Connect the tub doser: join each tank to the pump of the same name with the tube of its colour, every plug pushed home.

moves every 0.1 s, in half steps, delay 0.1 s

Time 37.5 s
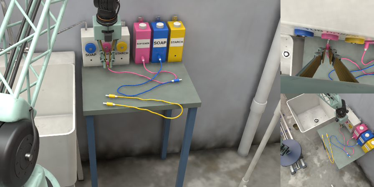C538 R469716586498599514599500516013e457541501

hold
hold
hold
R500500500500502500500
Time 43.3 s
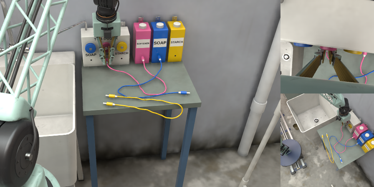C538 R467716593498599514599500516015e456545503

hold
hold
hold
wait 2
R500496500
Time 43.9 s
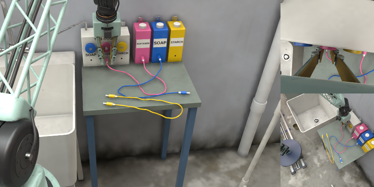C538 R468716593498599514599500516029e456545503

R500490500
R500474494500498500500
R501460486500494500500
R505452466500482500500
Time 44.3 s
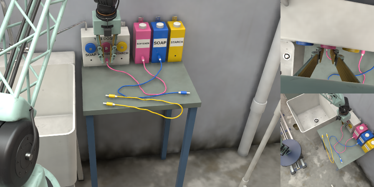C538 R468712592498599514599500517029e455543502

R508454444498470500500
R512468419498458500500
R514484403498448502500
R515496391498442502500
